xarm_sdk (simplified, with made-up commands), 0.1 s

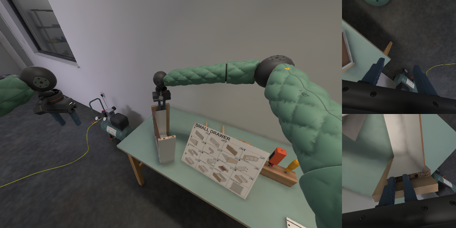R 821 62 322, 6 1 -100, -25 97 0, 17. L 559 466 424, 0 0 -100, 0 100 0, 62. Base. Camera 148 5 802, 78 -1 -62, 0 -100 0
right.set_servo_cartesian([820.5, 62.2, 321.9, -179.8, 3.8, -165.2])
right.set_gripper_position(132)
left.set_servo_cartesian([559.0, 466.4, 423.5, 180.0, 0.0, 179.7])
left.set_gripper_position(478)
base.move(0.0, 0.0, 0.0)

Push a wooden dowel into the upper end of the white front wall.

right.set_servo_cartesian([821.2, 61.3, 313.0, -179.9, 3.6, -165.2])
right.set_gripper_position(134)
left.set_servo_cartesian([559.7, 466.6, 423.1, 180.0, 0.0, 179.7])
